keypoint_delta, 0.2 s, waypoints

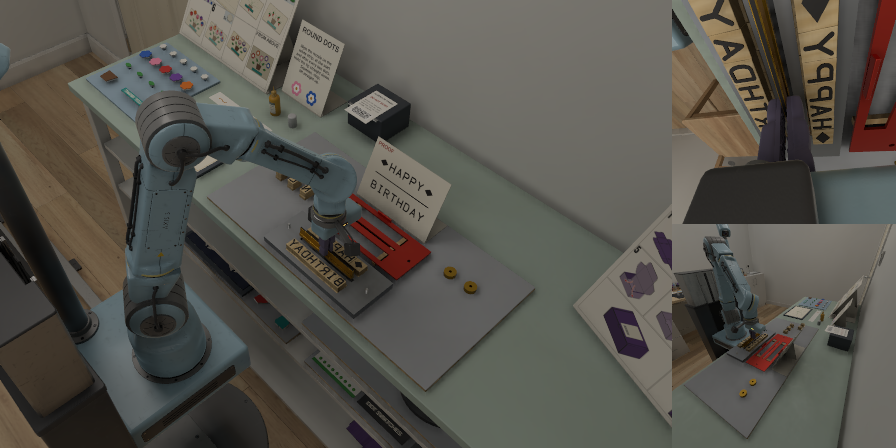R -20 1027 865, -7 100 -5, 73 8 68, 3. Camera 1087, 0 74 67, 100 0 0

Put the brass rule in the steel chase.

R510509508487497490480500484
